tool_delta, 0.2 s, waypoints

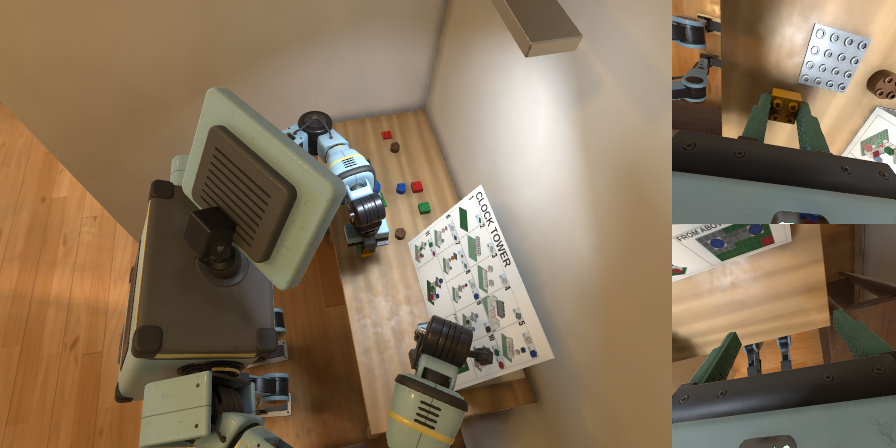R 164 912 176, 0 100 0, 13 0 -99, 110. L 56 1072 530, 1 100 -1, 98 -1 18, 31. Base. Camera 1116, -2 87 50, 100 3 0

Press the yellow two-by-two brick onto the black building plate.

R500500500500500500500 L547495482500500499469 B500500500
